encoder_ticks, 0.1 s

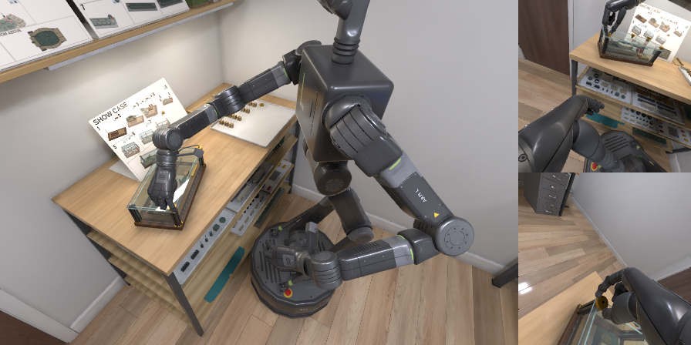R joints 63 2 -68 61 74 -58 -30, 514 129 127, 3 3 -100, 21 98 4, 1, tips 0 35 124, 28 58 125, 7 44 71, -10 42 63, -21 40 57. L joints -51 27 27 123 86 -63 -6, 153 258 54, -21 -72 -66, -97 9 21, 96, tips 15 12 123, 21 -106 124, 4 -106 125, -13 -107 122, -28 -104 102. Torso joints 395. Base. Camera 286 685 804, -8 -71 -70, -99 10 1
2760,2069,1275,2743,2886,1393,1704,1,0,35,124,28,58,125,7,44,71,-10,42,63,-21,40,57,1472,2350,2352,3447,3031,1333,1982,96,15,12,123,21,-106,124,4,-106,125,-13,-107,122,-28,-104,102,395,0,0,2048

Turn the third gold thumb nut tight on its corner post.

2760,2069,1275,2743,2886,1394,1704,0,13,44,123,23,48,121,7,44,71,-10,42,62,-22,40,57,1472,2350,2352,3447,3031,1333,1982,96,15,12,123,21,-106,124,4,-106,125,-13,-107,122,-28,-104,102,395,0,0,2048
